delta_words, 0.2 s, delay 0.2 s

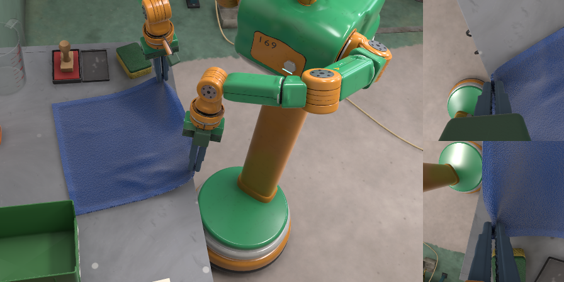R -14 959 877, 8 99 8, -93 11 -36, 4. L 73 960 620, -6 98 -18, -99 -4 11, 4. Camera 1910, 9 81 58, 99 -11 0

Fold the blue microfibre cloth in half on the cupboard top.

R right 55 up 30 away 2 tipaway 5 tipright 11 close 4 L right 59 up 31 away 5 tipaway 8 ccw 10 close 4
